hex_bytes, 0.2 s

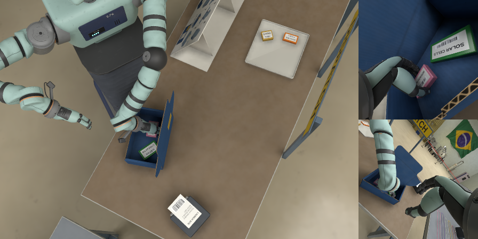R -432 1308 405, 13 99 -5, 92 -14 -37, 50, tips 13 8 104, 17 70 105, 4 71 105. L -214 1617 461, 5 96 26, -98 0 19, 41, tips 13 -10 104, 18 -63 105, 3 -64 105. Base. Camera 2422, -6 95 30, 100 6 0

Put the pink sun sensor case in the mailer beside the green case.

8008008008008008006168008008008008008008008008008077FC83A800800800AE5800800800800800800800800800800800800
